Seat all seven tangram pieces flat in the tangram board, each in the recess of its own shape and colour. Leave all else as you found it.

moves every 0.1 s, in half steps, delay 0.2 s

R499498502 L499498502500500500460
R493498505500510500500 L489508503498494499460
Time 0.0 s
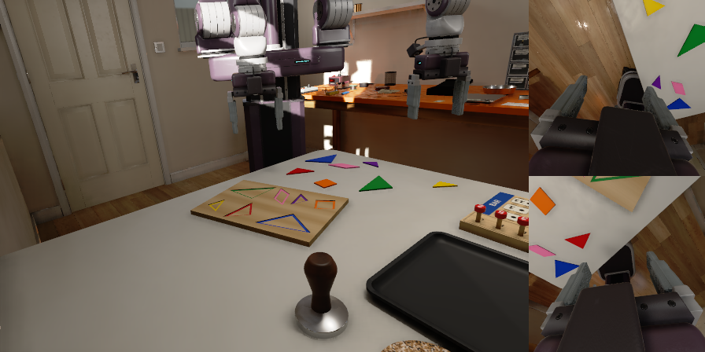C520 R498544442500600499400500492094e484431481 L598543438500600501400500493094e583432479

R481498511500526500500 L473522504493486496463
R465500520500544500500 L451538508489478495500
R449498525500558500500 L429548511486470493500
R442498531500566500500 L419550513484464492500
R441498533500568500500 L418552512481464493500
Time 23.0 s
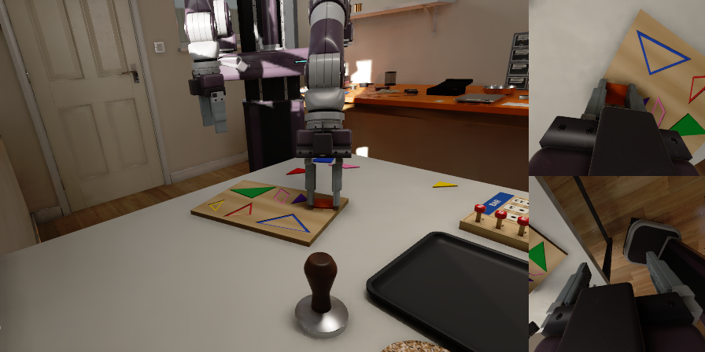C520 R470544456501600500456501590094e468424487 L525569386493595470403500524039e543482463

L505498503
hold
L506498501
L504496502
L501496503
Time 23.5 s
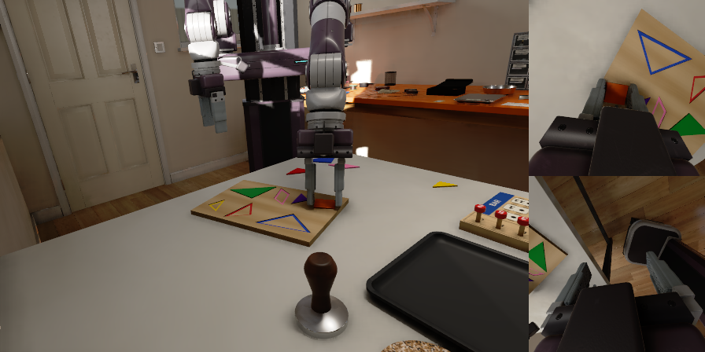C520 R470544456501600500456501590094e468424487 L526569385493595470403500524038e544481463

L498496504
L498496504
hold
hold
hold
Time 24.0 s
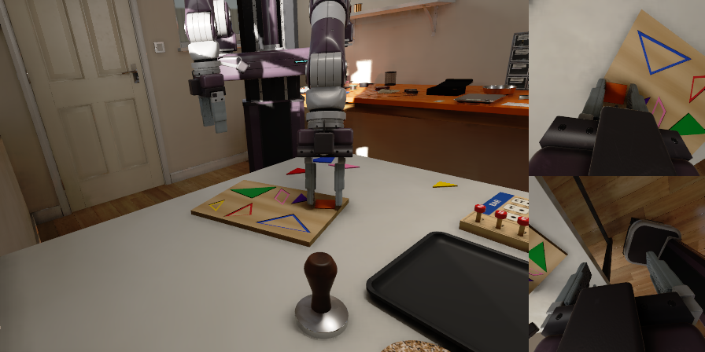C520 R470544456501600500456501590094e468424487 L526569386493595470403500524038e543481463

L507486504499506497500
L516474508501514494500
L537468515505526491500
L561470522507540486500
L584480529508550484500
L599492535511556483500
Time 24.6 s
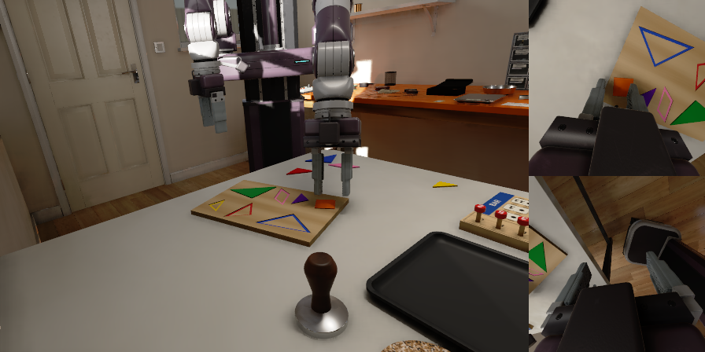C520 R469544456501600500456501590094e468424487 L533563388494596474409506541038e547472462

L607498537514560482500
L607500537513562484500
L609502538512562486500
L609502538514562487500
L607504537513560488500
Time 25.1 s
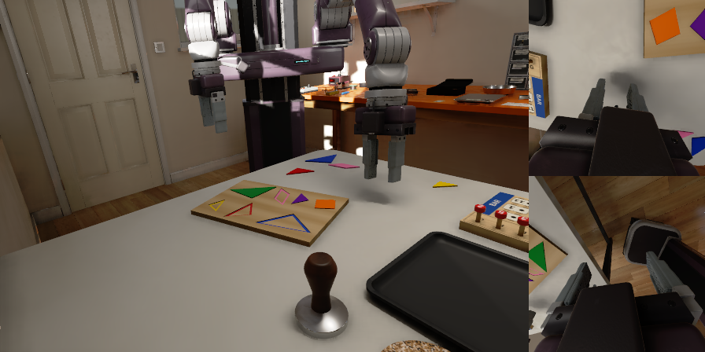C520 R470544456501600500456501590094e468424487 L560563397496599486445510583038e562465462

L604508538512560490500
L594516535511556492500
L580522528511548492500
L553526518509534496500
L532526512506522496500
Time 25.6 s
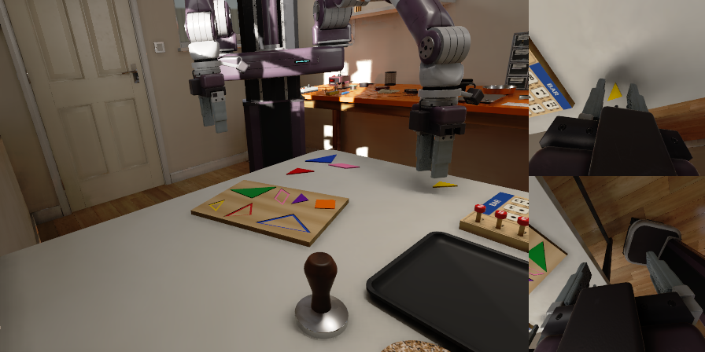C520 R470544456501600500456501590094e468424487 L585566405499600498494502600038e575469463

L514516507501512498500
hold
hold
hold
hold
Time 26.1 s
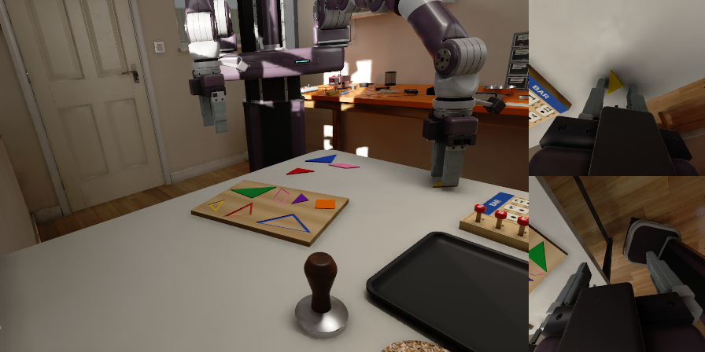C520 R470544456500600500456501590094e468424487 L590570406500600500505500600038e577474463

hold
L498504499503498499496
L496510500503498499492
L496510500
L497506501
hold
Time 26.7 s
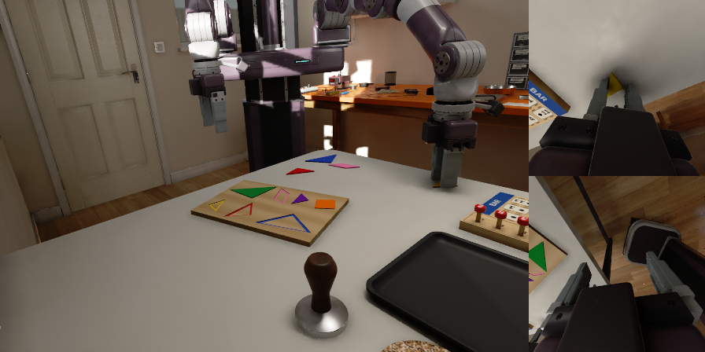C520 R470544456500600500456501590094e468424487 L589572406501600502504498600030e577477463

hold
hold
L499500502500500500490
hold
hold
hold
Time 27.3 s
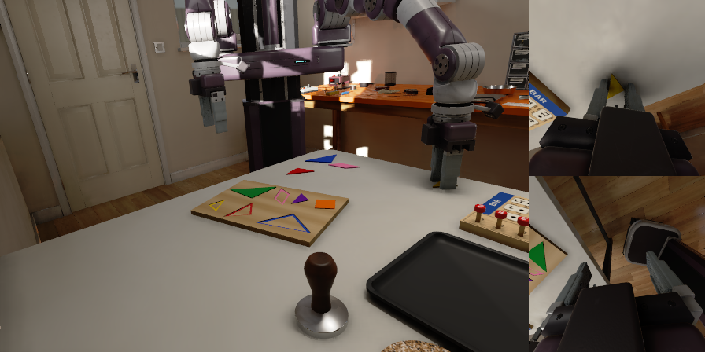C520 R470544456500600500456501590094e468424487 L589572406501600501504499600024e577478463

hold
L500500504500500500495
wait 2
L494488504500494500500
L487474504500486500500
L466460505500472500500
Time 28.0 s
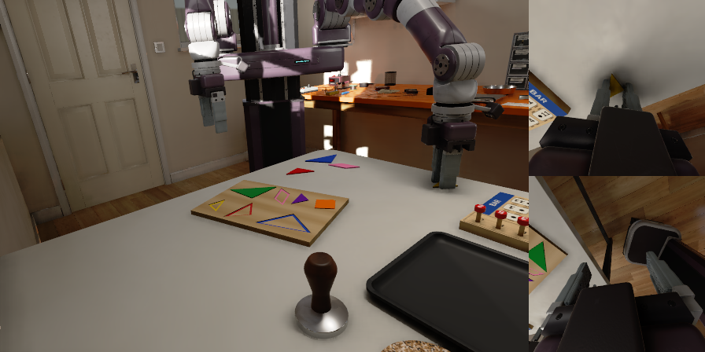C520 R470544456501600500456501590094e468424487 L589572406500600501504499600024e577476463

L442460508500458500500
L421468509500446500500
L405480510502440501500
L401490510502438501500
L401494510502436501500
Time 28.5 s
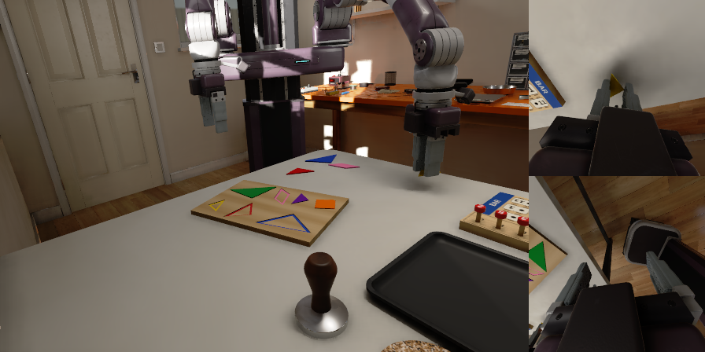C520 R470544456500600500456500590094e468424487 L575564407501600500469500595024e567464462

L401498510501436503500
L400498512499436502500
L400504512499436502500
L402510511502438501500
L412516509502444501500
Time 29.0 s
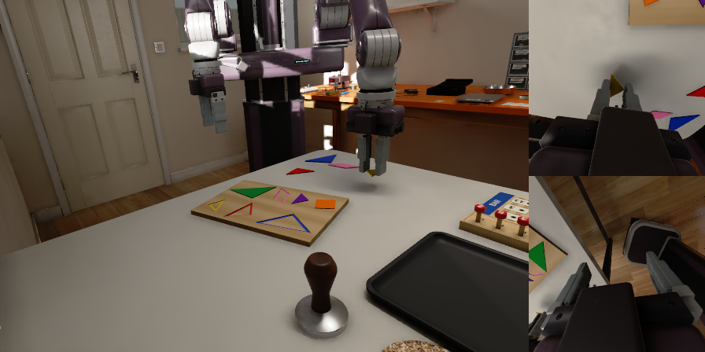C520 R470544456500600500456500590094e468424487 L549564409501600501421500561024e552462463

L427522507499450502500
L450524506499462502500
L470524505499476502500
L487520503499488502500
L497516501499496502511
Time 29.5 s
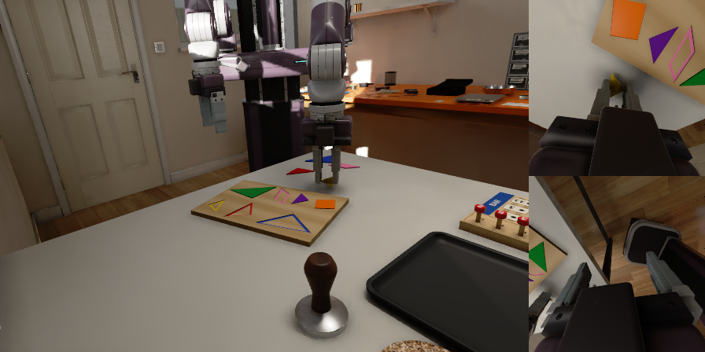C520 R469544456501600500456501590094e468424487 L530569411500600502402500522024e542470464

hold
L501502503
hold
hold
hold
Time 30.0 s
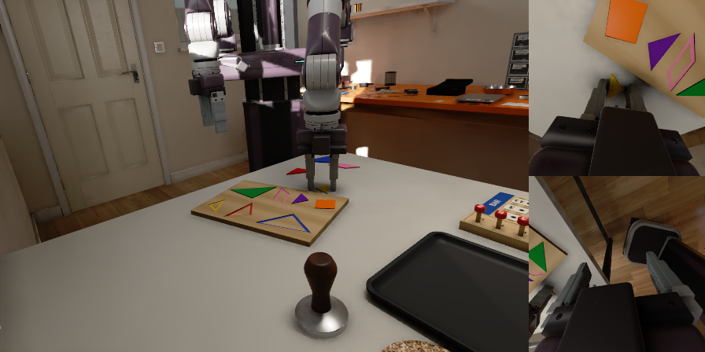C520 R470544456501600500456501590094e468424487 L529572411500600501402499519035e542472464

R516506490500492500460 L505488503500500500500
R532514478499484502460 L514474503500498500540
R553520462499476502463 L535464502500494500540
R569522448498470499500 L555458501500492500540
R578524443498468499500 L577456503500490500519
R579526442497466501500 L591456506500488500500
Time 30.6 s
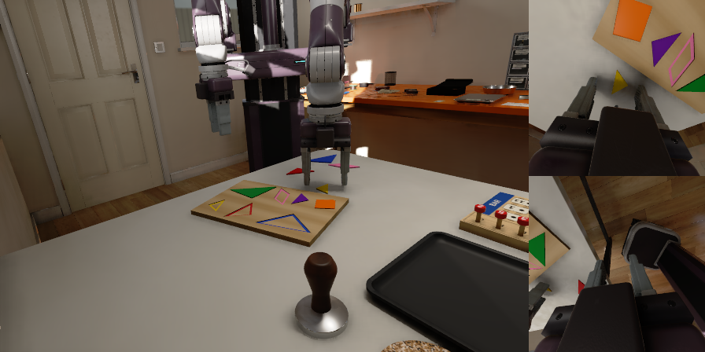C520 R478548450500600500444500583039e474430481 L534567411500600501401500516080e546464464

R578526443496466500500 L596470506501488498500
R579524442496466498500 L598482505501488498500
R577524443498468499500 L597480504501490498500
R577526441498468499500 L597472504501488498500
R577526441496466498500 L597464504500488500500
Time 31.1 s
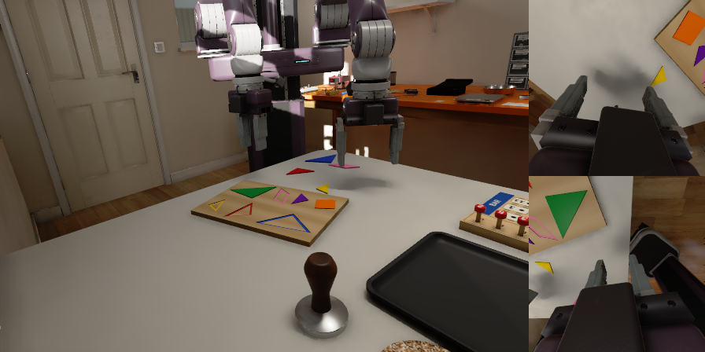C520 R498555434499600498422500562039e487442473 L557559412499600501400499506094e560455464

R579524442496466498500 L596464506500488500500
R577520443496466500500 L584464507501490498500
R575518442497468501500 L569468506501492498500
R567518449498470499500 L546472501501494498500
R556522457498474499500 L526478502501496498500
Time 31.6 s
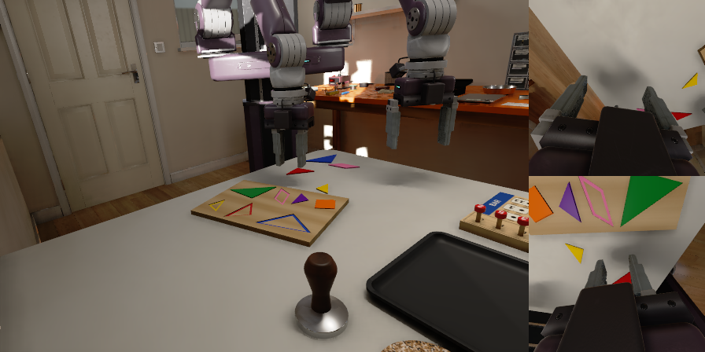C520 R519562419499600497407500536039e498460467 L581551413499600501400499496094e574450467

R538524470496482498500 L512486504
R523522482496488498500
R510512494
R501504498498498499500
hold
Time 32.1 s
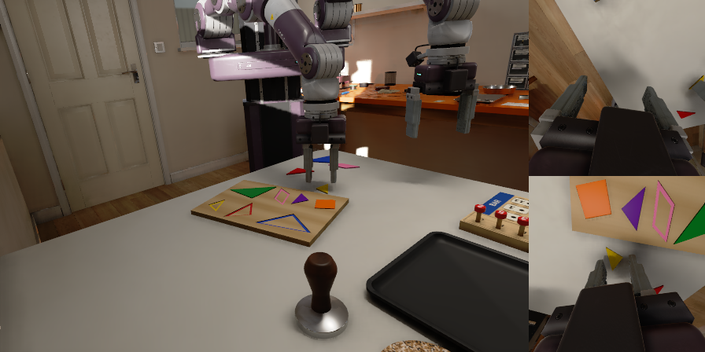C520 R531567410499600496402500519039e502475465 L587547413500600501400500493094e576448468

hold
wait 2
L497496501
R496496503
L496498503
R496498503 L496498503
